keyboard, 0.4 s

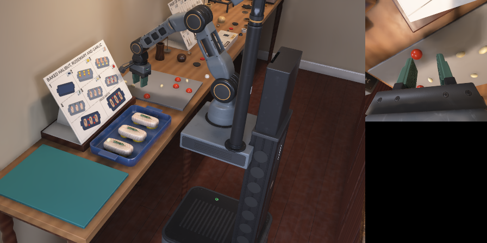R -141 1023 1819, 1 100 -1, -76 1 65, 41. Base. Camera 1993, 4 56 83, 100 -6 0

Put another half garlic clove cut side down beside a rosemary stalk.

> a32 f14 w77 q15
